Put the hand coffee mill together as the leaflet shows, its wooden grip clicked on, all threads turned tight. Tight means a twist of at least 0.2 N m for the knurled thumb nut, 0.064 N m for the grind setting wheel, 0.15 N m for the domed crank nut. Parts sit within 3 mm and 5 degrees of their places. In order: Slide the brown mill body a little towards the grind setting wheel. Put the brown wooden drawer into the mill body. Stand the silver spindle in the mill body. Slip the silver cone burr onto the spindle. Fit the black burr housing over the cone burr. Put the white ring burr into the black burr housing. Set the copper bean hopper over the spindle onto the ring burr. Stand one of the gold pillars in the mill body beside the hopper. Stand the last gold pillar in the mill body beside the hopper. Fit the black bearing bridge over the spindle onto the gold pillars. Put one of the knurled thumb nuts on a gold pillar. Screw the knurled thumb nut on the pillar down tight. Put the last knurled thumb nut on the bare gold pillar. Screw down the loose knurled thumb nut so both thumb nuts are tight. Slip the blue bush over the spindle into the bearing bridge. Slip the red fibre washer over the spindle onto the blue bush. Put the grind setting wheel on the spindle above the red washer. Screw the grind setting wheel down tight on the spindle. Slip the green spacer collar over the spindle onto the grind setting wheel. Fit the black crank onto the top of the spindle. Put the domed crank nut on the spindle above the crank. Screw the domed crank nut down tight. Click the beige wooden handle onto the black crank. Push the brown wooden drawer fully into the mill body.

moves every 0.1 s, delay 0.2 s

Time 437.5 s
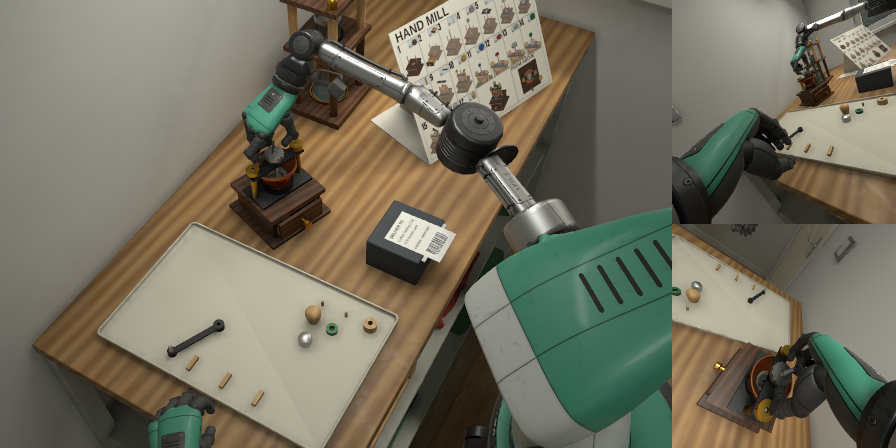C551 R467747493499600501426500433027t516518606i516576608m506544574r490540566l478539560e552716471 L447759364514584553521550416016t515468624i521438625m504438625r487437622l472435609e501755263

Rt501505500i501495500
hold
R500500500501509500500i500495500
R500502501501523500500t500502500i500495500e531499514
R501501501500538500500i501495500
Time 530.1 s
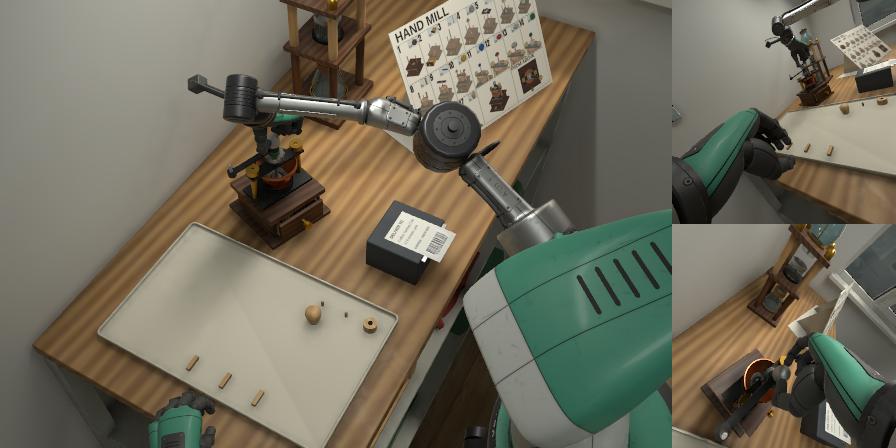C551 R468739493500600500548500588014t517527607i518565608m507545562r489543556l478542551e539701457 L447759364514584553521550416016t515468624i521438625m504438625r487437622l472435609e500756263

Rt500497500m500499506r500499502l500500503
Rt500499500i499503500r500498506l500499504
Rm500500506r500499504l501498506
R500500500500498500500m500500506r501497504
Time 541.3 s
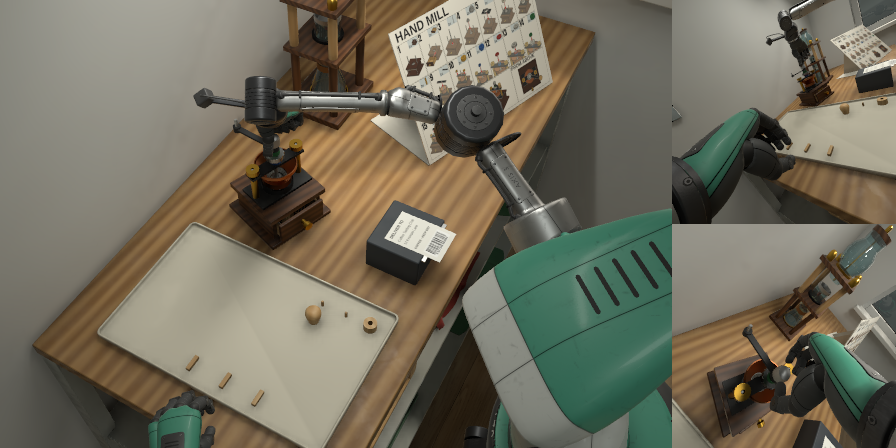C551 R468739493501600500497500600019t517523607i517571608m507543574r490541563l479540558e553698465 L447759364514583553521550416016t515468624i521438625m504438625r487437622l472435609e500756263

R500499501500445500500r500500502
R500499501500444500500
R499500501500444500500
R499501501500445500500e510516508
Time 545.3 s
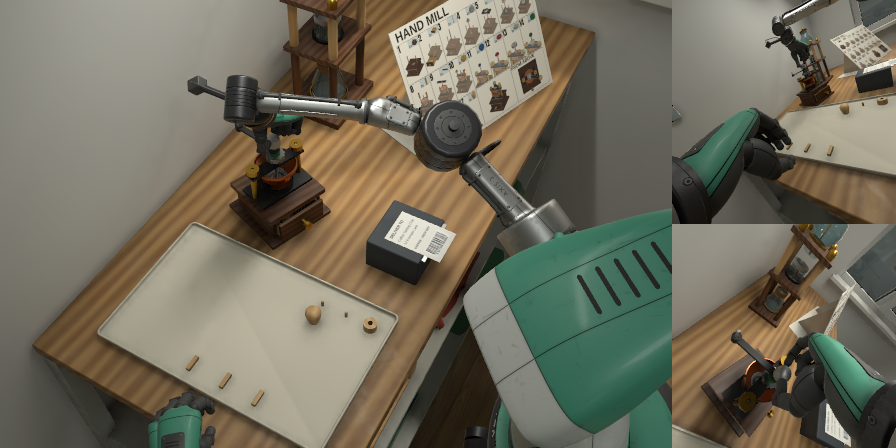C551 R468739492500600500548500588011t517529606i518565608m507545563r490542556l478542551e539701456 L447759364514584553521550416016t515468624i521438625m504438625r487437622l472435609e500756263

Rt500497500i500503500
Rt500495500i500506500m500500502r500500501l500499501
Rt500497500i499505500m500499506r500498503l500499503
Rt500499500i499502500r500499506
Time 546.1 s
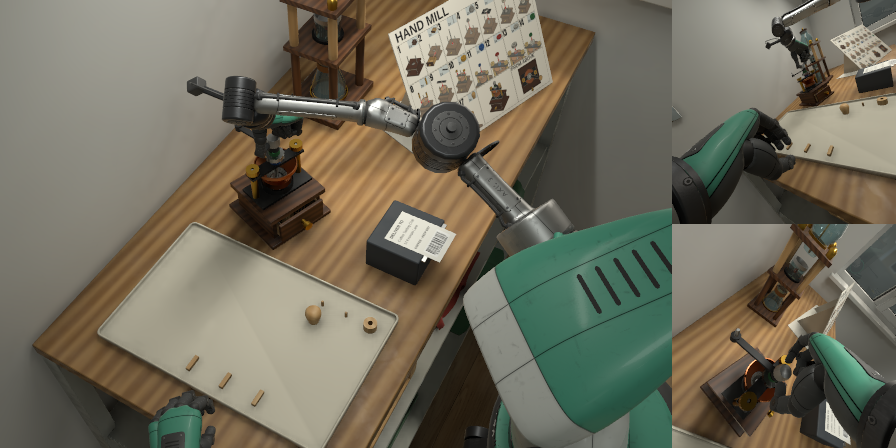C551 R468740492500600500547500588019t517523606i517570608m507544571r490540562l478540556e539701456 L447759364514584553521550416016t515468624i521438625m504438625r487437622l472435609e500756263

R501497502500460500500r500500502
R501498502500450500500r500500502e546501530
R500499502500445500500m500500501r500500502l500500501
R500500501500445500500
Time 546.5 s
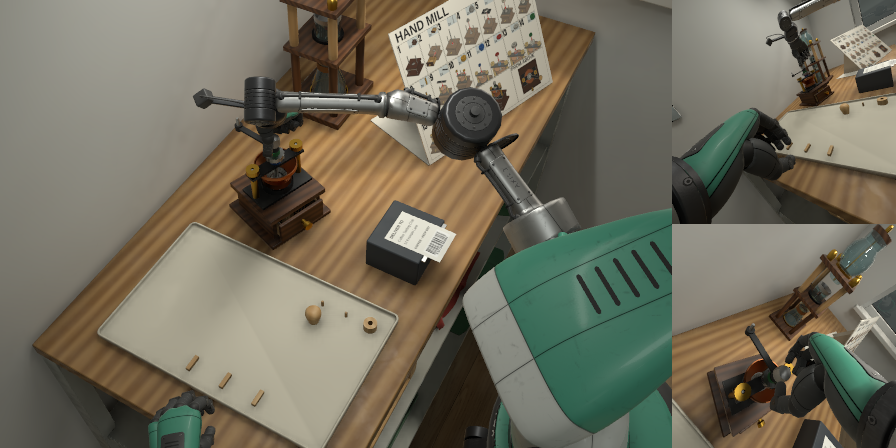C551 R468739493501600500488500599019t517523606i517570608m507544574r490540564l478540558e553700466 L447759364514584553521550416016t515468624i521438625m504438625r487437622l472435609e500756263

R500500501500445500500r500500501l501499501e539517521
R500500501500445500500
R499500500500444500500
R499500501500444500500
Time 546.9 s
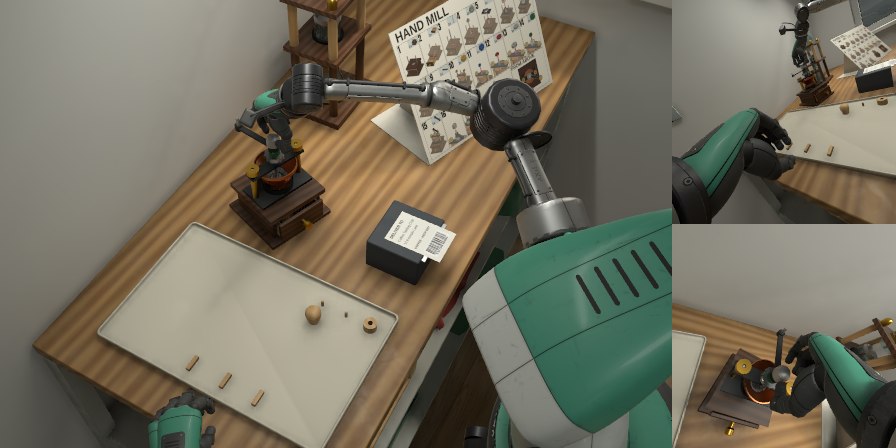C551 R468739493501600500428501569019t517523606i517570608m507544574r490540566l479539559e569706475 L447759364514584553521550416016t515468624i521438625m504438625r487437622l472435609e500756263

R499500501499445500500e499510503
R499500500499445500500
R499500499499444500500
R499502499499445500500
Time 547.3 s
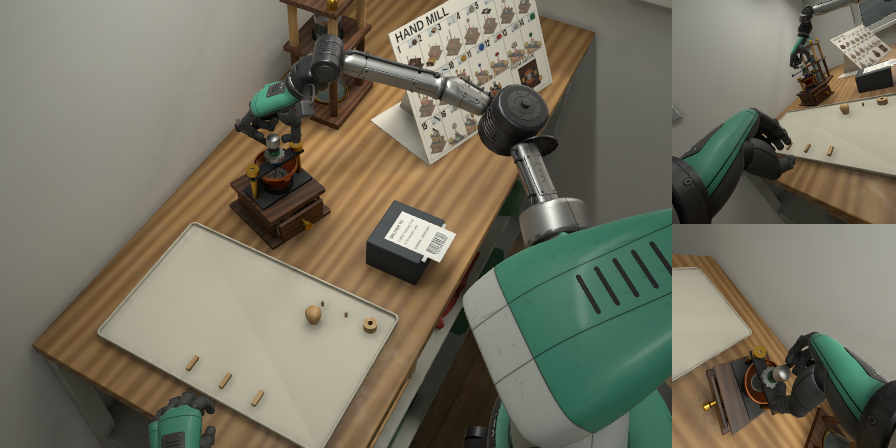C551 R467738493501600500400501498019t517523606i517570608m507544574r491540566l479539560e569711476 L447759364514584553521550416016t515468624i521438625m504438625r487437622l472435609e500755263

R499501499500453500500
R499501498500463500500
R500500498500479500500
R501500499500492500500
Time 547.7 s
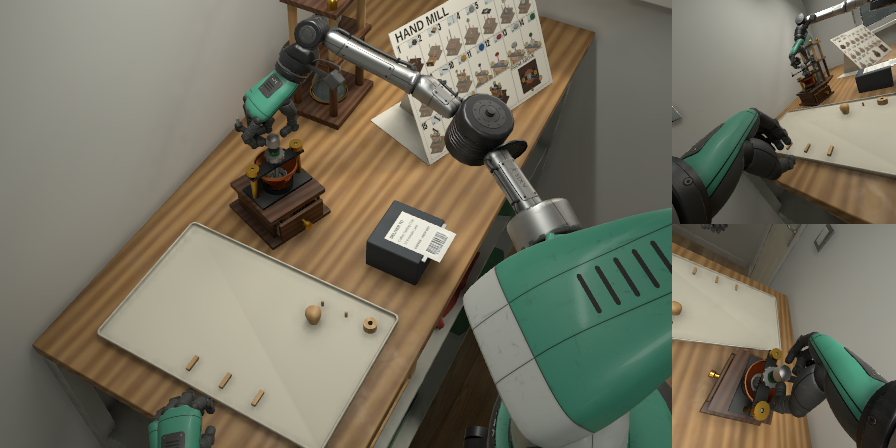C551 R467739493500600500426500433019t517523606i517570608m507544574r491540566l479539560e551711470 L447759364514584553521550416016t515468624i521438625m504438625r487437622l472435609e500755263

hold
hold
hold
hold
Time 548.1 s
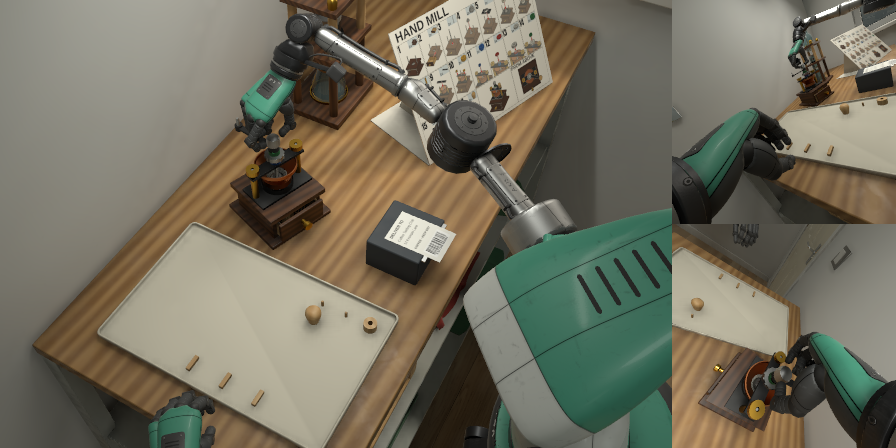C551 R467739493500600500427500431019t517523606i517570608m507544574r491540566l479539560e548711468 L447759364514584553521550416016t515468624i521438625m504438625r487437622l472435609e500755263

Rt500505500i500495500
R500499500
Ri500495500
Rt500501500i500495500
Rt500497500i501495500
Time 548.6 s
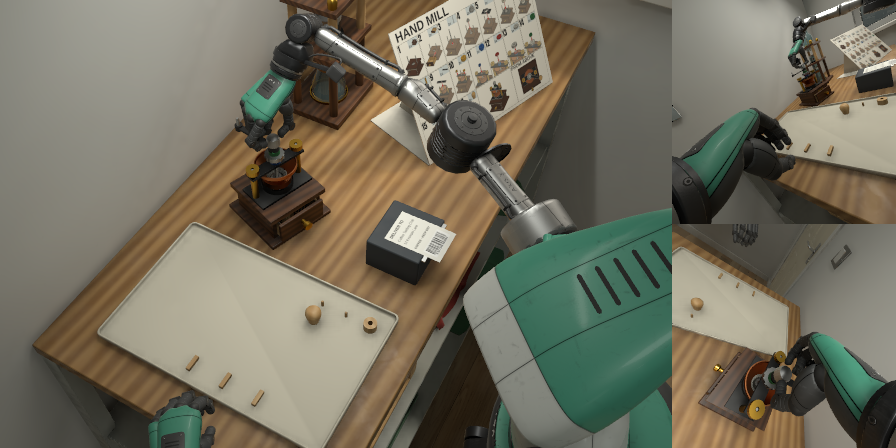C551 R467739493500600500427500431012t517527607i517566608m507544574r491540566l479539560e548711468 L447759364514584553521550416016t515468624i521438625m504438625r487437622l472435609e500755263

Rt500499499i500499499
Rt500503498i500497498m500500498r500500499l500500498
Rt501507498i501495497m500500497r500500497
R500500501500507500500i501494497m500500497l501500497e512497507 Le499500500
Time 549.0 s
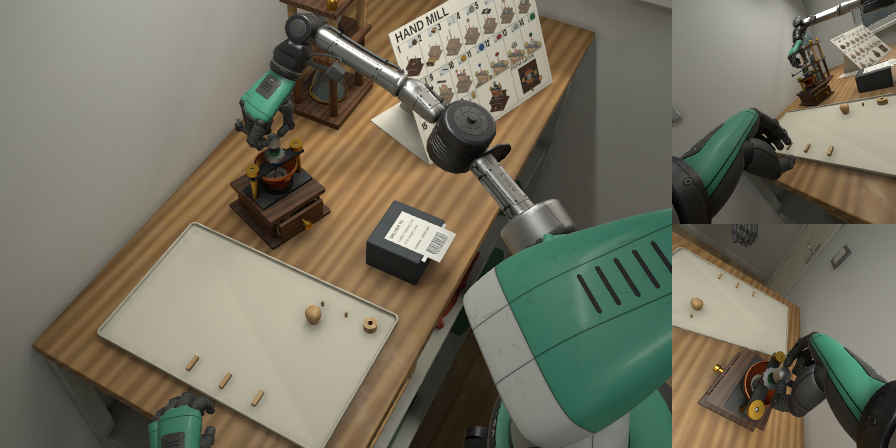C551 R467739493500600500427500431012t517527606i518563607m507544573r491540565l479539559e548711468 L447759364514584553521550416016t515468624i521438625m504438625r487437622l472435609e500755263

R500502501500519500500t501507498i502491497m500500497r500500497
R501503501500534500500t500508497m500500497r500500497l501500497
R501502502500546501500m500500497
R502502502500553501500m500500497r499500497l500500498
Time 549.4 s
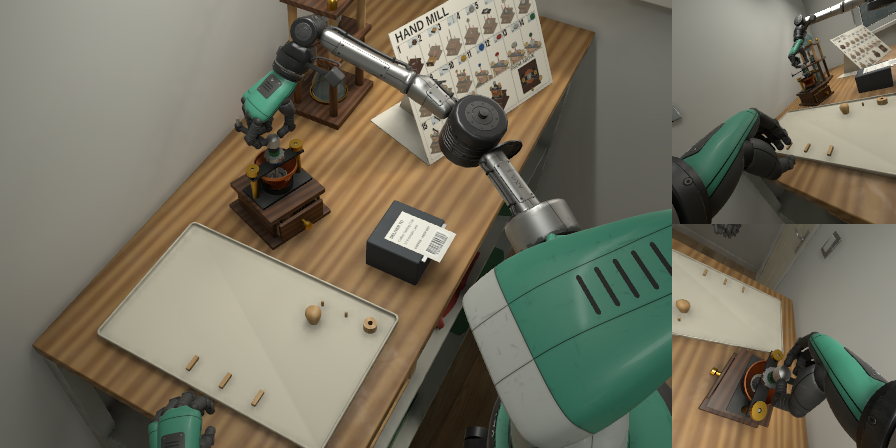C551 R467739493501600500413501452011t517528607i518563607m507544570r491540562l480539556e558711473 L447759364514584553521550416016t515468624i521438625m504438625r487437622l472435609e500756263

R501502501500556501500m500500497r499500497l500500498e533496508
R501502500500556501500
R501502500500556501500t502507496m500500497r500501498l500501498
R501502500500556501500
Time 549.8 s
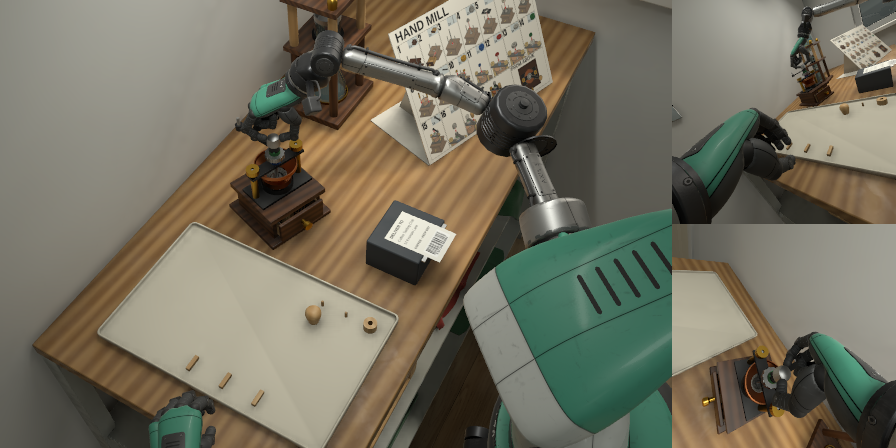C551 R467739493500600500403500525010t516528607i519564608m507544566r490540558l479539553e571709476 L447759364514584553521550416016t515468624i521438625m504438625r487437622l472435609e500755263

R500502500500556500500e480480488
R500501500500556500500m500501498r500501499l500501499
R500501499500556500500
R500502499500557500500e456485474
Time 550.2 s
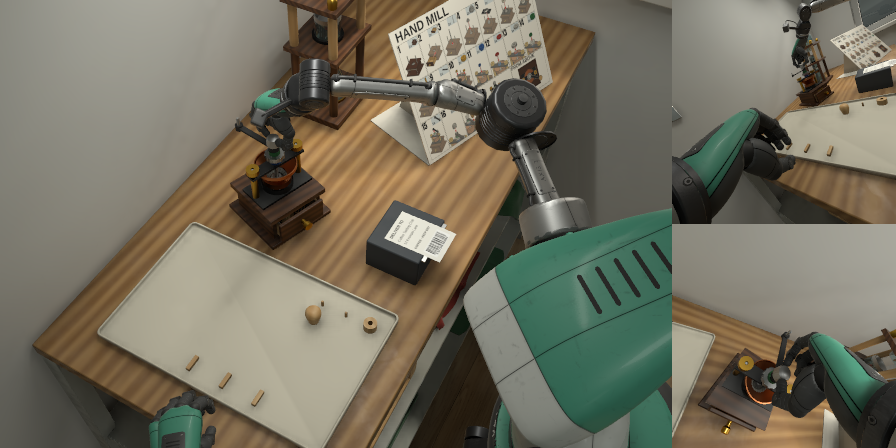C551 R468739493500600499457501590011t517528607i519564608m507544563r490541557l478541552e565703473 L447759364514584553521550416016t515468624i521438625m504438625r487437622l472435609e500756263

R500502499500557500500r500502499l500501499
R500502498500552499500
R500502498500543499500
R500502498500529499500t501504498i500496498
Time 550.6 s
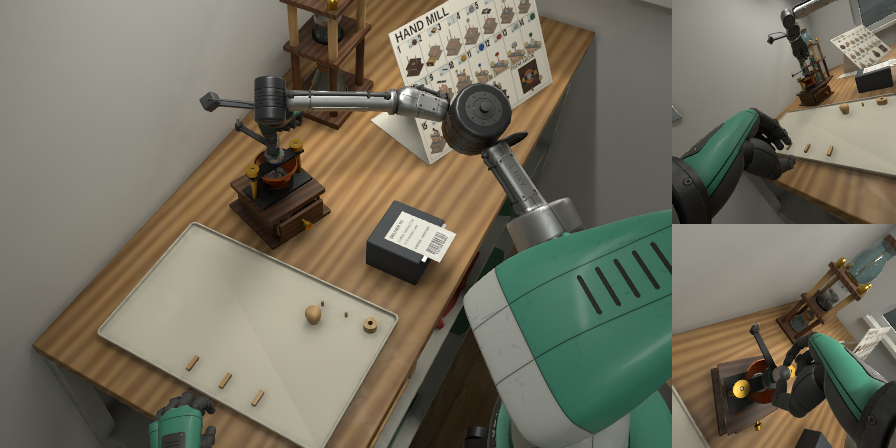C551 R468739493499600499523501597011t517528607i519564608m507545563r490542556l478542551e547699462 L447759364514584553521550416016t515468624i521438625m504438625r487437622l472435609e500756263

R500502498500514500500t500499500i500499500r500499500l500499501
Ri500501500
Rt500498500i500502500
Rt500497500i500503500
